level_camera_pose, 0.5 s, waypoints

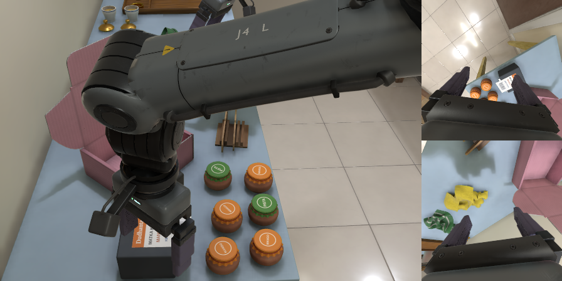R -19 484 1045, -44 89 9, -46 -13 -88, 94. L -75 493 372, -4 100 0, -78 -2 63, 94. Base. Camera 754, 1 63 77, 100 -1 0
R495621511456589509454487412094 L481623343496600500422498563094 B500500500

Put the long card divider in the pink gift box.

R496621511456590509454487412094 L482623343 B532512490
